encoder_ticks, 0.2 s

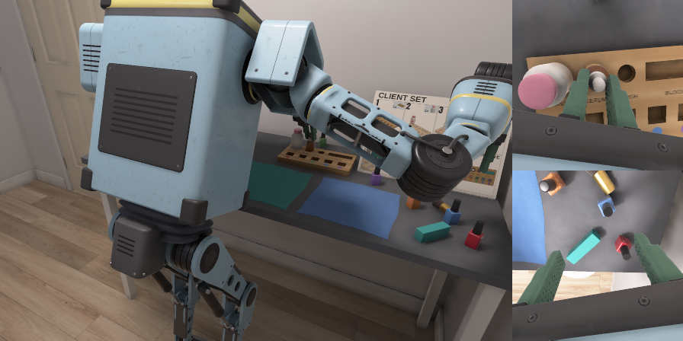R joints -15 62 63 103 71 -115 -28, 249 -652 982, 0 0 -100, 25 -97 0, 80. L joints 99 -16 -92 60 61 -75 63, 522 -181 883, 33 -10 -94, -30 -96 0, 20. Torso joints 447. Base. Camera -608 -497 1314, 80 39 -45, 44 -90 1
1873,2750,2762,3220,2859,741,1729,80,3171,1864,996,2725,2737,1197,2759,20,447,0,0,2048

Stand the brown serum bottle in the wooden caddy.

1873,2750,2762,3220,2859,741,1729,80,3167,1863,994,2723,2734,1200,2759,12,447,0,0,2048
